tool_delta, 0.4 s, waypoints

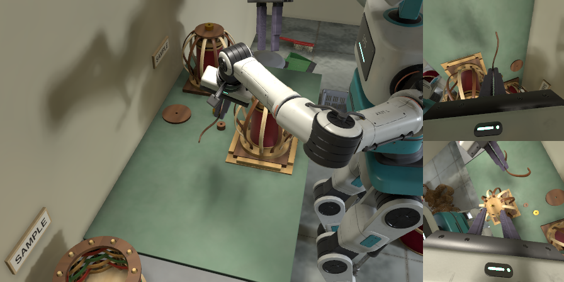R 157 614 1057, 0 90 -44, -64 33 70, 40. L 20 734 908, -12 91 40, -92 -25 29, 5. Base. Camera 958, 0 68 73, 100 1 0

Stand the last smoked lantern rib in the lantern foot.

R520459476527512569500 L466431426505478492496 B500500500
